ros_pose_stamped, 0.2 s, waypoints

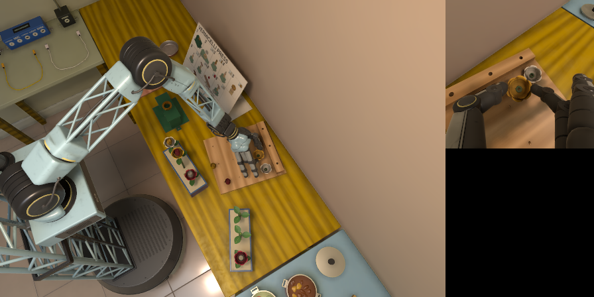R 817 -86 80, 42 -49 -76, -72 -69 4, 44, tips 0 -35 175, 30 109 169, 0 32 177, -30 110 169. Base. Camera 468 -498 1401, 16 36 -92, 87 -49 -4
pose: {position: {x: 0.8168, y: -0.0863, z: 0.0802}, orientation: {x: 0.866, y: -0.364, z: 0.308, w: 0.153}}
gripper: {position: 0.0440}
thumb: {thumb_x: 0.0000, thumb_y: -0.0355, thumb_z: 0.1755}
index: {index_x: 0.0303, index_y: 0.1092, index_z: 0.1695}
middle: {middle_x: 0.0000, middle_y: 0.0319, middle_z: 0.1774}
ring: {ring_x: -0.0303, ring_y: 0.1096, ring_z: 0.1691}
base: {forward: 0.0000, left: 0.0000, turn_left: 0.000}

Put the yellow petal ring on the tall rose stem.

pose: {position: {x: 0.8121, y: -0.0927, z: 0.0890}, orientation: {x: 0.866, y: -0.366, z: 0.305, w: 0.153}}
gripper: {position: 0.0298}
thumb: {thumb_x: 0.0000, thumb_y: -0.0268, thumb_z: 0.1736}
index: {index_x: 0.0303, index_y: 0.1079, index_z: 0.1703}
middle: {middle_x: 0.0000, middle_y: 0.0193, middle_z: 0.1744}
ring: {ring_x: -0.0303, ring_y: 0.1063, ring_z: 0.1705}
base: {forward: -0.0006, left: 0.0000, turn_left: 0.000}
